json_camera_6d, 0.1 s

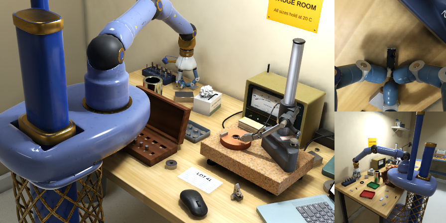R 76 -110 2141, -3 88 48, 58 -37 73, 9, tips 0 -13 132, 11 7 132, -10 6 132. Base. Camera 942, 3 -87 -48
{"arm": {"position": [0.076, -0.110, 2.141], "rotation": [-0.815, -0.301, 0.495, 0.578, -0.373, 0.726], "gripper": 0.009, "thumb": [0.000, -0.013, 0.132], "index": [0.011, 0.007, 0.132], "middle": [-0.010, 0.006, 0.132]}, "base": [0.000, 0.000, 0.000]}

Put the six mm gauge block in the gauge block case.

{"arm": {"position": [0.073, -0.114, 2.140], "rotation": [-0.820, -0.305, 0.484, 0.571, -0.384, 0.726], "gripper": 0.008, "thumb": [0.000, -0.012, 0.132], "index": [0.011, 0.005, 0.131], "middle": [-0.010, 0.007, 0.132]}, "base": [0.000, 0.000, 0.000]}
